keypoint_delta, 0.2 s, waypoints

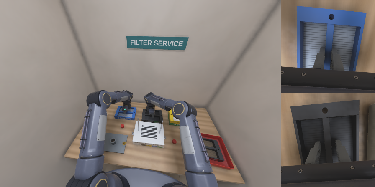R 119 727 538, 21 98 -3, -12 0 -99, 33. L -151 728 577, -21 98 2, 12 0 99, 13. Base. Camera 1539, 0 65 76, 100 0 0

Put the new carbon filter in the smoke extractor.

R500499500496501473502501527 L501499500498500494499500506 B500500500
